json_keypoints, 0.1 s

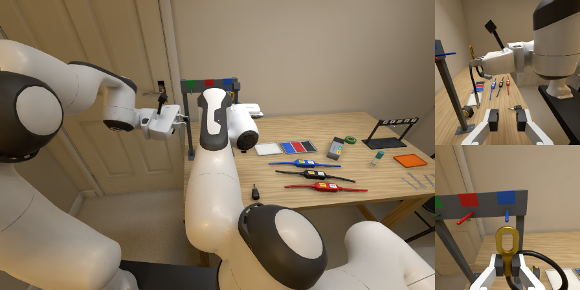R 631 6 376, 98 19 -10, 19 -98 -6, 9. L 528 183 351, 0 -100 0, -100 0 -1, 23. Camera -79 7 745, 77 6 -64, 8 -100 0
{"right": {"points": [514.0, -16.8, 388.3, 628.4, 20.7, 377.3, 633.9, -8.1, 375.6]}, "left": {"points": [527.3, 302.9, 351.3, 506.4, 182.8, 351.0, 549.1, 183.0, 351.3]}}

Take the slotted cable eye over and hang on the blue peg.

{"right": {"points": [514.1, -16.7, 388.5, 629.4, 16.1, 377.2, 633.1, -3.5, 376.1]}, "left": {"points": [527.1, 303.0, 351.2, 506.3, 182.9, 351.0, 549.0, 183.1, 351.2]}}
